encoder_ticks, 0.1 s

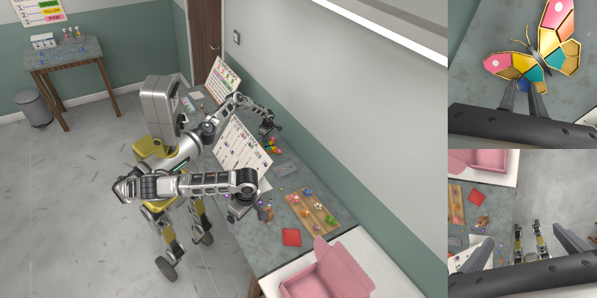R joints 135 0 -123 49 -37 100 -140, 489 -32 466, 0 0 -100, 0 -100 0, 110. L joints 81 107 -129 61 -59 52 -55, 84 716 21, 0 -1 -100, 6 -100 1, 22. Torso joints 469. Base. Camera 751 -415 1296, -46 50 -73, 73 68 0
3589,2044,648,2602,1632,3190,457,110,2973,3267,577,2740,1375,2639,1421,22,469,0,0,2048

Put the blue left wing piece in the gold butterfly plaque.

3590,2044,648,2602,1632,3190,457,110,2977,3264,568,2736,1380,2637,1417,16,469,0,0,2048
